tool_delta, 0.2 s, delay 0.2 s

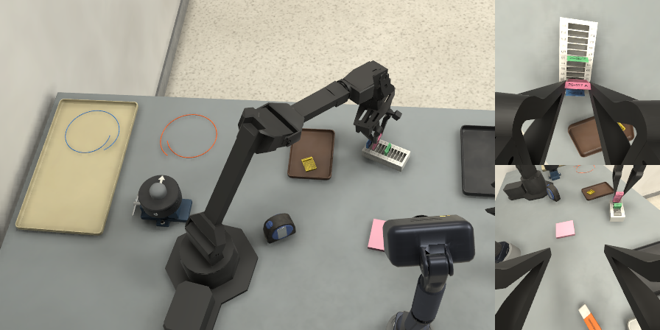R 377 1272 716, -75 61 24, 37 9 93, 66. L 163 1379 970, 3 99 -14, -50 -11 -86, 27. Camera 1449, -9 83 55, 99 11 0

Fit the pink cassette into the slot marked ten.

R500500500500500500500 L499498505500500500490
